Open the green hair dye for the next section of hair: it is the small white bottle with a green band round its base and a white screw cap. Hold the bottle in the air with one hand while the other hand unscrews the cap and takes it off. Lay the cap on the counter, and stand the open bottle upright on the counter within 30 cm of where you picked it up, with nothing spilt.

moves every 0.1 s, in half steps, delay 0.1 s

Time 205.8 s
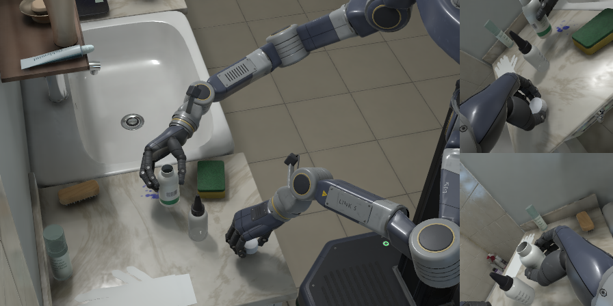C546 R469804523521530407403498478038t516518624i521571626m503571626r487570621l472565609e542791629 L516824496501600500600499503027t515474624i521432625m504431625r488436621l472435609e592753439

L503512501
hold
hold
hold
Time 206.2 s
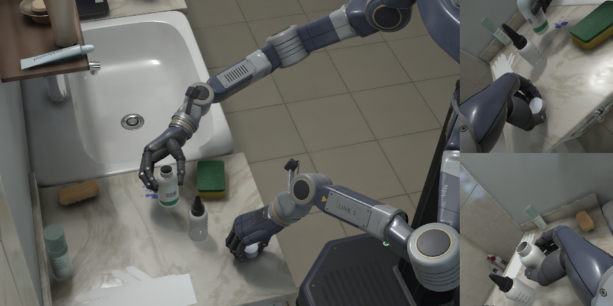C546 R469804523520530407403498478038t516518624i521571626m503571626r487570621l472565609e542791629 L516826496500600500600500503027t515474624i521433625m504431625r488436621l472435609e592754439

Lt501488497i500506499m500506498
Lt500498500i500501500m500501500
Lt500501500i500499500m500499500r500499500l500499500
Lt500502500i500497500m500497500r500497500l500497500
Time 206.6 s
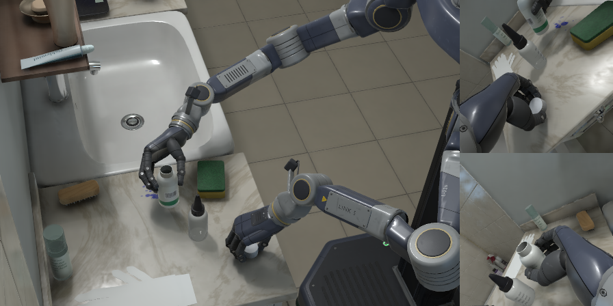C546 R469804523520530407403498478038t516518624i521571626m503571626r487570621l472565609e542791629 L516826496500600500600500503029t515476624i521432625m504431625r488436621l472435609e592754439

Lt500503500i500496500m500496500r500495500l500495500
Lt500506500i500493500m500494500r500491500l500491500
Lt500508500i500492500m500492500r500487500l500487500
Ll500489500
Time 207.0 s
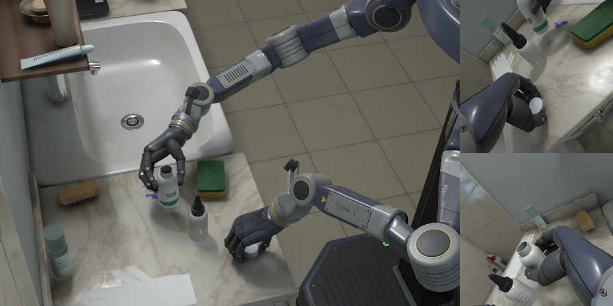C546 R469804523520530407403498478038t516518624i521571626m503571626r487570621l472565609e542791629 L516826496501600500600499503039t515480624i521426625m504425625r488429621l472427610e592754439

Lt500504500
hold
Li500499500
hold
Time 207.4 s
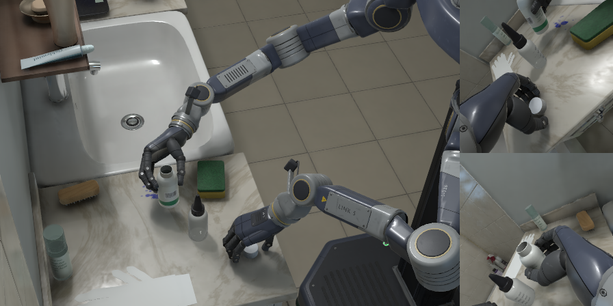C546 R469804523520530407403498478038t516518624i521571626m503571626r487570621l472565609e542791629 L516826496501600500600499503049t515485624i521422625m504421625r488421621l472419609e592754439

hold
hold
R501500502 L501492502
R501510502500498500500 L501474502e497476497
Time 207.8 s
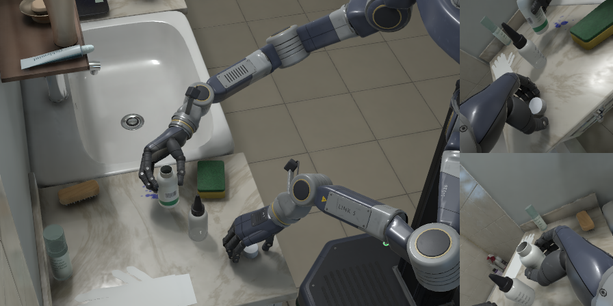C546 R469804523520530407403498478038t516518624i521571626m503571626r487570621l472565609e542791629 L516826496501600500600499503050t515486624i521421625m504421625r488421621l472419609e592754439

R503522501 L503452501499500503500e499466496
R503530501503500501500 L503436501498500507500e506468494
R503532501503500501500 L506428500499500515500e520470489
R501530502 L515422499498500526500
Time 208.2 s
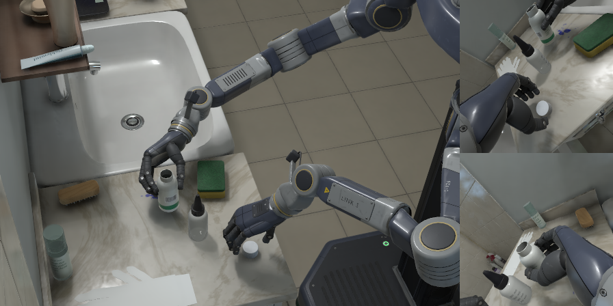C546 R468809523521531407403498477038t516518624i521571626m503571626r487570621l472565609e544794626 L516815496497600499600503503050t515486624i521421625m504421625r488420621l472418609e594747437

R503526501 L523418499496500533500
R503516501 L529420499495500535500
R503508501 L534424500495500535500e556510486
L534432500496500533500e555510488
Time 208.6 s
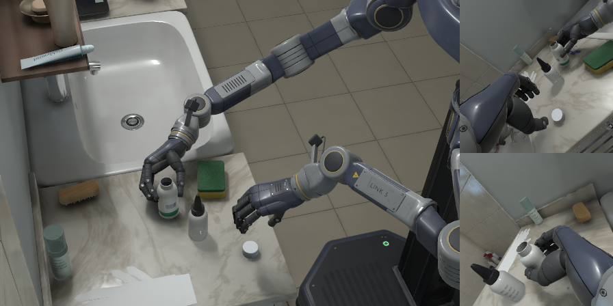C546 R468814523521531407403498477038t516518624i521571626m503571626r487570621l472565609e545796624 L520798496473596496596527503050t515486624i521421625m504421625r488420621l472418609e606747434

R501500502 L527446500498500526500e548512491
L515472499498500513500e524510496
L504494501499500504500e508502498
hold
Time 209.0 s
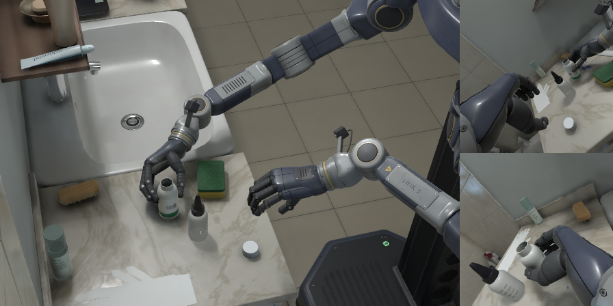C546 R468814523521531407403497477038t516518624i521571626m503571626r487570621l472565609e545796624 L524788495458591495591542502050t515486624i521421625m504421625r488420621l472418609e613749432

hold
Rt501523495i500487497m501492498r500498500l500499500
Rt500504500i500498500m500499500r500499500l500499500
Rt500499500i500501500m500501500r500501500l500502500
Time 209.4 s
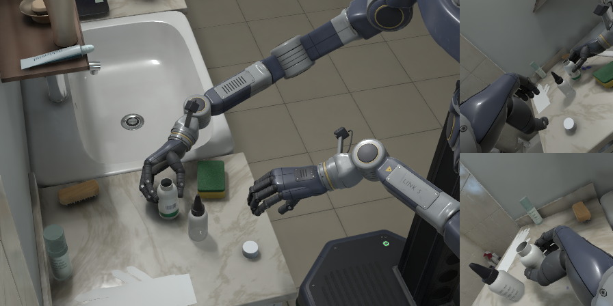C546 R468815523521531407403497477038t517517625i521571626m504571626r487570621l472565609e545796624 L524789495458591495591542502050t515486624i521421625m504421625r488420621l472418609e613749432

Rt500498500i500503500m499503500r500503500l500504500
Rt500498500i500504500m500504500r500504500l500505500
Rt499496500i500507500m500506500r500507500l500509500
Rt499489499i500513499m500512499r500513500l500517501
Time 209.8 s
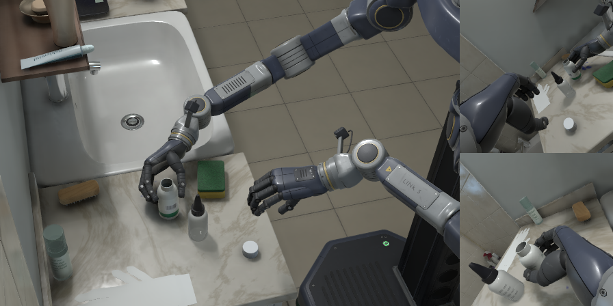C546 R468815523521531407403498477046t517514625i521575626m503575626r487573621l472569609e545796624 L523789495458591495591542502050t515486624i521421625m504421625r488420621l472418609e613749432

Rt499493499i500510499m500510499r500512500l500518500
R503498501t499497500
Ri500501500m501502500
R501496508
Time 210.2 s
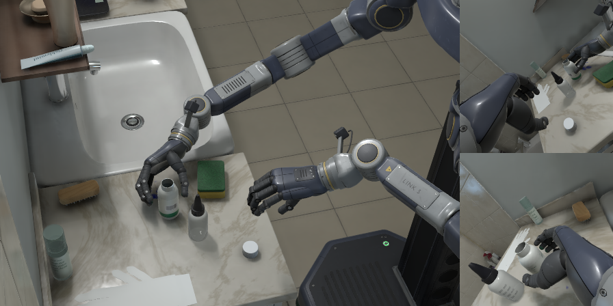C546 R468815523521531407403498477064t515507624i521586625m503586625r487586621l472588609e545796624 L523789495458591495591542502050t515486624i521421625m504421625r488420621l472418609e613748432

R497490522t500501500
R493486538
R491482551e499490530
R491472562503498501500
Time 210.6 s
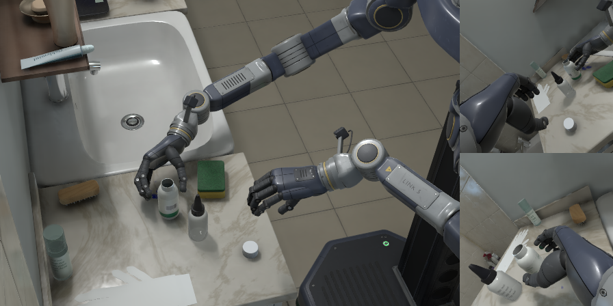C546 R467813529521531407403498477063t515508625i521585625m504586625r487586621l472588609e546795628 L523789495458591495591542502050t515486624i521421625m504421625r488420621l472418609e613749432

R496458573511498503500
R505444574518500505500
R518432563523500505500e492438580
R527428550525500507500e489424577
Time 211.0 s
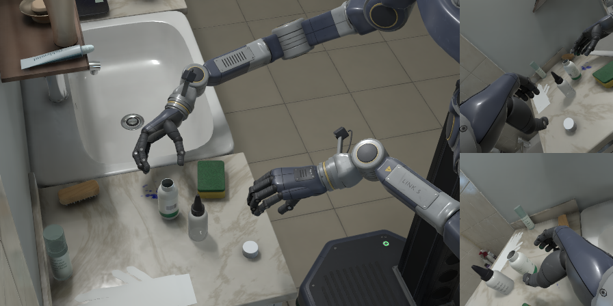C546 R467803544520540411403498477063t515508624i521585625m504586625r487586621l472588609e546786643 L523789496458591495591542502050t515486624i521421625m504421625r488420621l472418609e613749432

R527436539525500505500e489422564
R522452529518498505500e493438542
R511474513509498501500e495470516
R503492503
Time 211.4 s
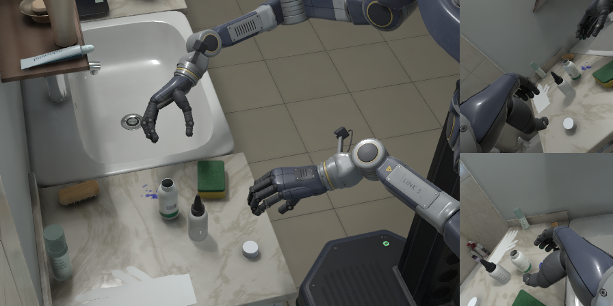C546 R471792552519554418403498476063t515508624i521585625m504586625r487586621l472588609e545773654 L524789496458591495591542502050t515486624i521421625m504421625r488420621l472418609e613748432

hold
hold
hold
hold
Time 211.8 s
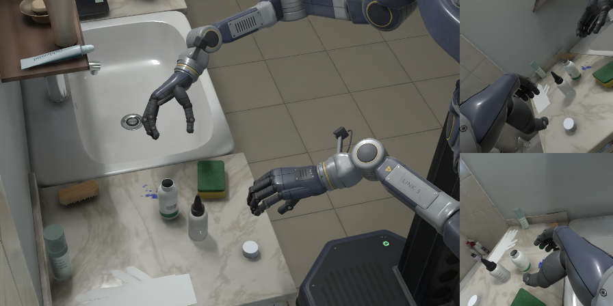C546 R471792552519554418403498476063t515508624i521585625m504586625r487586621l472588609e545773653 L523789496458591495591542502050t515486624i521421625m504421625r488420621l472418609e613749432

hold
hold
hold
hold
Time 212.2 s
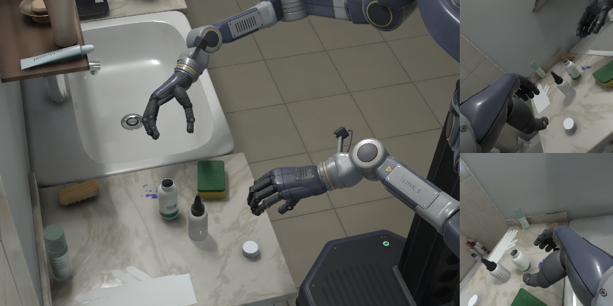C546 R471792552519554418403498476063t515508624i521585625m504586625r487586621l472588609e545773653 L523789496458591495591542502050t515486624i521421625m504421625r488420621l472418609e613749432

hold
hold
hold
hold
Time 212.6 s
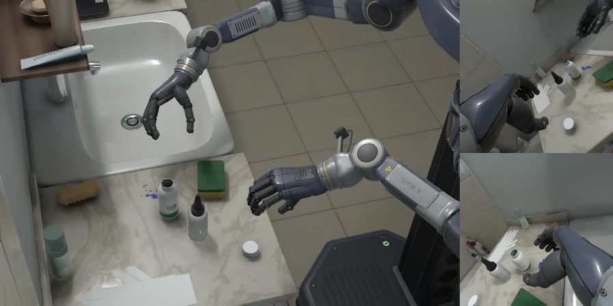C546 R471792552519554418403498476063t515508624i521585625m504586625r487586621l472588609e545773653 L523789496458591495591542502050t515486624i521421625m504421625r488420621l472418609e613749432

hold
hold
hold
hold
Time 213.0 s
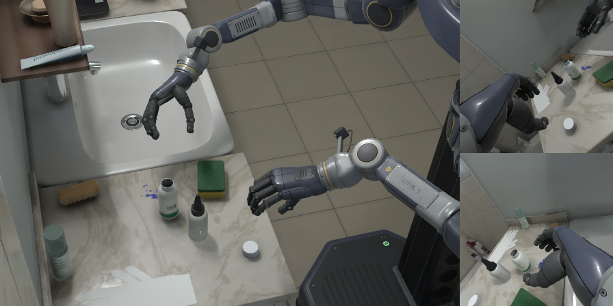C546 R471792552519554418403498476063t515508624i521585625m504586625r487586621l472588609e545773653 L523789496458591495591542502050t515486624i521421625m504421625r488420621l472418609e613749432

done
